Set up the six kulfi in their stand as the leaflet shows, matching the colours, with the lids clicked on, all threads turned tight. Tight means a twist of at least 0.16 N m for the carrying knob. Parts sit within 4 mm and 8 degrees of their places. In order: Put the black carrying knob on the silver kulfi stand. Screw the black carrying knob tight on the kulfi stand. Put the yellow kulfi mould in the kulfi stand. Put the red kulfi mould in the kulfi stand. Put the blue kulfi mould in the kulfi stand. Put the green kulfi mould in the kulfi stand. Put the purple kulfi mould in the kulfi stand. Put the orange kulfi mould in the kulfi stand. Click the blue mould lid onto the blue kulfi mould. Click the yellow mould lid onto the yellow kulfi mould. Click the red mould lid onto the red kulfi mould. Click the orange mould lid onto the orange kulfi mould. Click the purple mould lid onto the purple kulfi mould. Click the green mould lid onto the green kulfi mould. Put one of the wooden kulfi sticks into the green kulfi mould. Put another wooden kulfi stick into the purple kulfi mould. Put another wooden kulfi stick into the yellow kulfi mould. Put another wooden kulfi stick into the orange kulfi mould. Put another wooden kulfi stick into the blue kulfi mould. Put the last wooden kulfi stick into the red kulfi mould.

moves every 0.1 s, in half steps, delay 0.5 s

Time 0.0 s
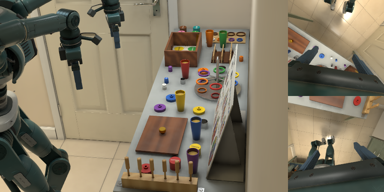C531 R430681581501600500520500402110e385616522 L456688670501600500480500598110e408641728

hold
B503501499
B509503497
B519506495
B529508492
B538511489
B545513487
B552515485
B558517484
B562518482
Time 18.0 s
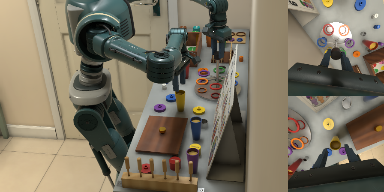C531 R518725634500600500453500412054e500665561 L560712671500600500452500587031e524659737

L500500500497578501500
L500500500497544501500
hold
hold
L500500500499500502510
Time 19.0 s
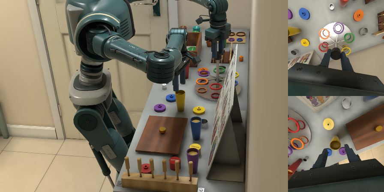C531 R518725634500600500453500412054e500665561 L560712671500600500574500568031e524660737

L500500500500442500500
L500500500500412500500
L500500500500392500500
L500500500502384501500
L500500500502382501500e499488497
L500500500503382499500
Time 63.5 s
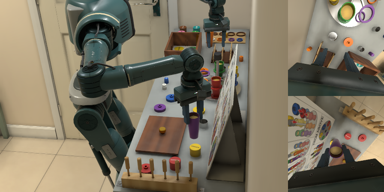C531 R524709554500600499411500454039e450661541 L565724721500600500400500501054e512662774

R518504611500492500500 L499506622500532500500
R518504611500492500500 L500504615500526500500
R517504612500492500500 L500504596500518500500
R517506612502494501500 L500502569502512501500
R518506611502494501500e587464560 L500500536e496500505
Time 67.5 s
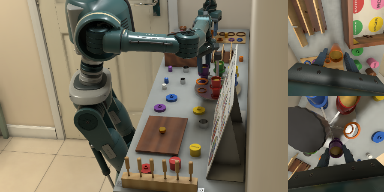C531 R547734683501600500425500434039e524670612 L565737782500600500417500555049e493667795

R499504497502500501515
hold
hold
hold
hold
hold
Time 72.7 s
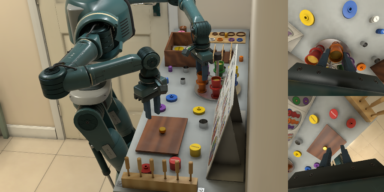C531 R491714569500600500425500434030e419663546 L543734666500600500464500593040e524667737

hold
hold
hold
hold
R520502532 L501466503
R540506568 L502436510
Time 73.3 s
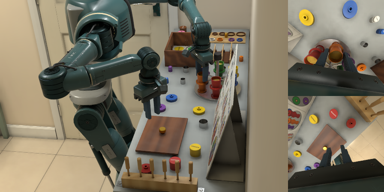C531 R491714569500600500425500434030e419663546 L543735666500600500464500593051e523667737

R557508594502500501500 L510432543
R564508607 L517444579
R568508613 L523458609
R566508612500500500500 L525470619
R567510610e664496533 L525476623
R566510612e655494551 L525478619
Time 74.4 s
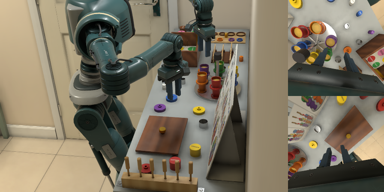C531 R513717605500600499425500434030e469661544 L549717694500600500464500593054e518658762

R441522605
R440546582
R457568557
R477576529
R493568510
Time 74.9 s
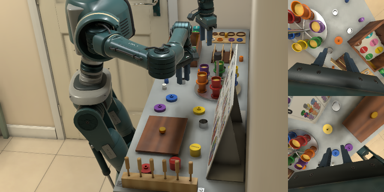C531 R521720638500600500425499434030e503661565 L552714710500600500464500593054e512657774

R500540500
hold
hold
R500500500
R500502500
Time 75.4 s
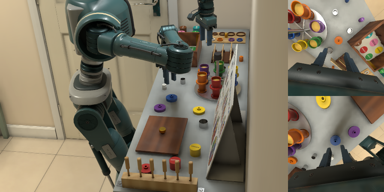C531 R510733657500600500425500434030e515670583 L552714710500600500464500593054e512657773

R503514499
R506526501
R504534500
R502536501
R500534500
R500528500e500508504
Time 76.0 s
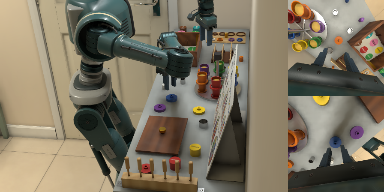C531 R510739657500600500425501434030e515673583 L552714710500600500464500593054e512657773

R500520500
R500510500
R500504500
hold
R500500500500500500470
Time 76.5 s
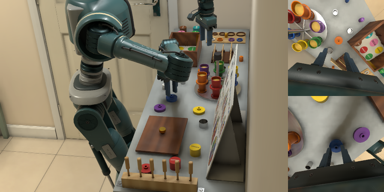C531 R511747657500600500425500434030e514678583 L552714710500600500464500593054e512657773

hold
hold
hold
hold
hold
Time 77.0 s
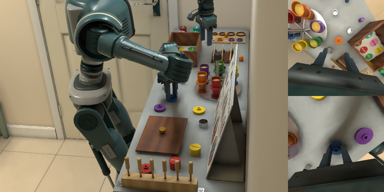C531 R511750657500600500425500434030e514678584 L552714710500600500464500593054e512656773

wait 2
R500464500
R500426500
R502400501
R504392500
R528408498499496502500
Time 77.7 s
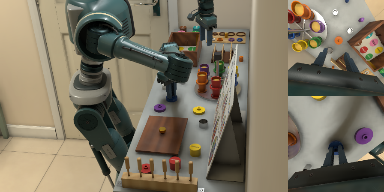C531 R511750657500600500425500434015e514678584 L552714710500600500464500593054e512656773

R555436498499490502500
R589464496498484499500
R614484495499478497500
R625494494501474498500
R629498496501472498500
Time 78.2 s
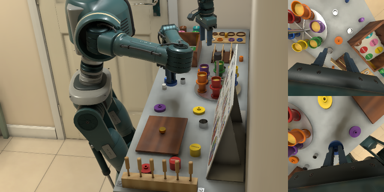C531 R511728657501600501425501434015e515668582 L552714710500600500464500593054e512656773

R629500496499472497500
R628500497499472497500
R629500505499474497500
R622504510499478497500
R593516510499486497500
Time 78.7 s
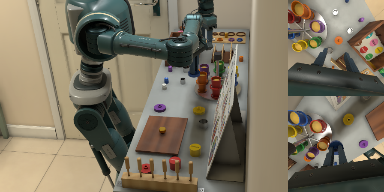C531 R538721656499600500438500421015e516663583 L552714710500600500464500593054e512656773

R561526507500492496500
R529522505
R510510503501498498500
hold
hold
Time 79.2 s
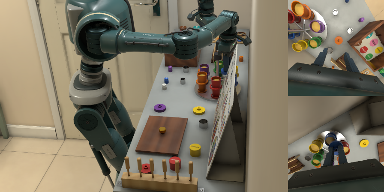C531 R570721656499600500458499409015e521663597 L552714710500600500464500593054e512656773

R492504503
R486506506
R488506506
R494506504
R497514501
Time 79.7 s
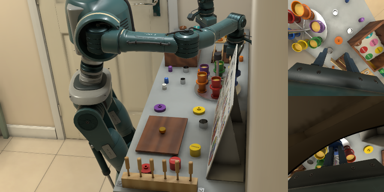C531 R575724657500600500460500408015e523665603 L552714710500600500464500593054e512656773

R497520501
R500526500
R500534500
R501536498
hold
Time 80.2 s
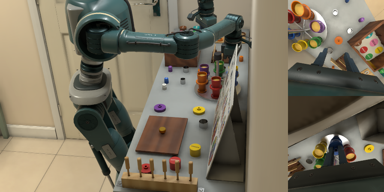C531 R573725658500600500460500408015e523666602 L552714710500600500464500593054e512656773

hold
R503524499
R503522499
R503512499
R503502499500500500515
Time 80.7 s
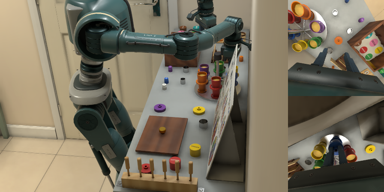C531 R573728658500600500460500408015e523667603 L552714710500600500464500593054e512656773

hold
R501500498
hold
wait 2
R493480497
R482460487
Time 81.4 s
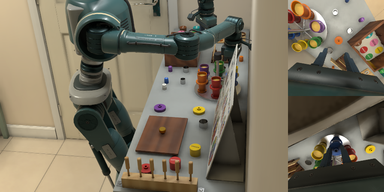C531 R573728658500600500460500408029e523667603 L552714710500600500464500593054e512657773

R458460468e486470442
R429476450
R414490438
R414498438 L500500500
R429502450
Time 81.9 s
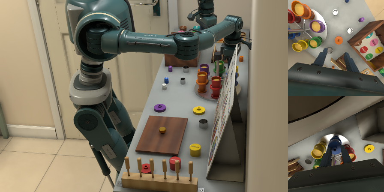C531 R572725658500600500460500408029e522666602 L552714710500600500464500593054e512656773

R449502464
R471502482
hold
hold
hold
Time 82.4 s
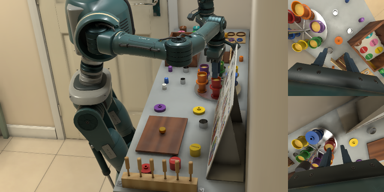C531 R553720644501600500460501408029e515662581 L552714710500600500464500593054e512657773

B499501495
B497504481
B494509463
B491513449
B490514443
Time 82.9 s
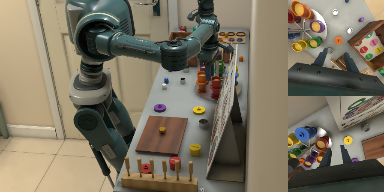C531 R548721641501600500460500408029e511662575 L552714710500600500464500593054e512657773

B491513446
B493511458
B496506476
R500500500
hold
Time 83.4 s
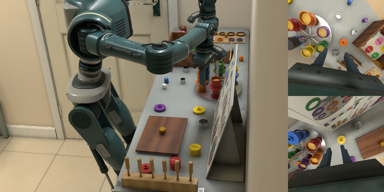C531 R541721632501600500450500414029e499662571 L553714700500600500475500597054e519657769

hold
hold
hold
R481500471500510500500 L476504475499488502490
R460500436500520500500 L456508448499472506477
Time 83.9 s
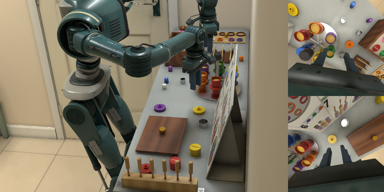C531 R533721624501600500441500419029e482662568 L552714691500600500485500599054e527657762

R444500409500532500500 L444510422497458510500
R436502398500542500500 L448510410496446513485
R432502396501550503500 L457512410493440514500
R432500396501554503500 L470512415492438512500
R433500394499558502500 L481510415490440511500
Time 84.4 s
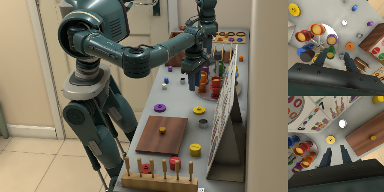C531 R531721620501600499437500422029e481662567 L549715688498600500479500598049e527657761

R433500394499560502500 L489508417489442510500
R435502395500562500500 L494510417488444507500
R435502395500562500500 L497514414488444506500e501506447
R434502393499558502500 L499520411488446506500
R434502393499556502500 L502532410487448505500
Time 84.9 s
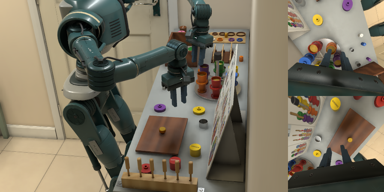C531 R513721593500600500411500455029e454662551 L538718665489599491434499575029e531660746

R436510393499550502500 L502554428490458502500
R438522399500544500500 L499572451493472501500
R450544420500532500500 L501572476496486500500
R465562448499522502500 L501560494
R484568474 L502536501
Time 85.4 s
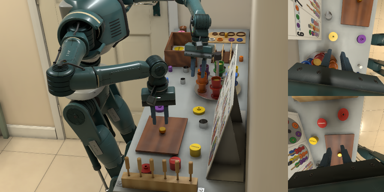C531 R495721565500600500400500509029e424662547 L536722642491596475406500533029e531663732

R495562491498504499500
R500538500
hold
hold
hold
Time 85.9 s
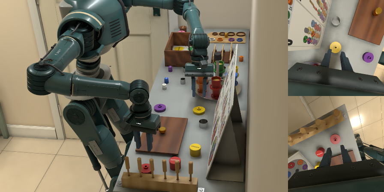C531 R482732544499600501408499540029e408661550 L536738633495595470401499515029e529673723

hold
R500500500
L497502492
L495506478
L495514473
L498522486
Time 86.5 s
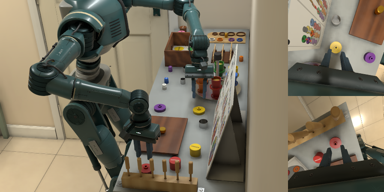C531 R481739544500600500409500541029e409661550 L536739633495595469401500516029e529673723

L499528497
R500500500 L502530501
L500530500
L500526500
L500520500
L500512500
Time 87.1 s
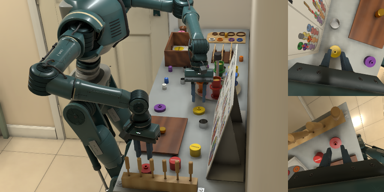C531 R481739544500600500409500541029e409661550 L535741629495595470401500516029e528675719

L500506500
L500502500
hold
L500500500500500500471
hold
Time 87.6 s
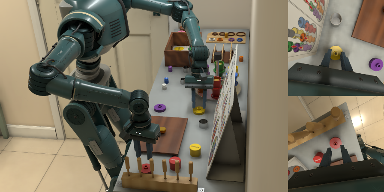C531 R481739544500600500409500541029e409661550 L536748629495595470401500516029e527679718

hold
hold
hold
hold
hold
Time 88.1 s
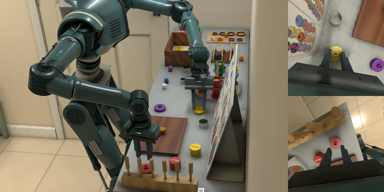C531 R481739544500600500409500541029e409661550 L536749629495595469401500516024e527680718

hold
L500464500
L500422500
L500390500
L505382504500498500500
L520386523
L538398545500496500500
L558416568500494500500
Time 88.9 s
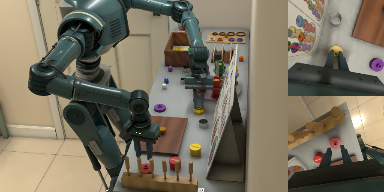C531 R481739544500600500409500541029e409661550 L536747629495595469401500516014e527678718

L567430581500492500500
L573442589502492501500
L575448589502492501500
L577456593500492500500
L579466594500490500500
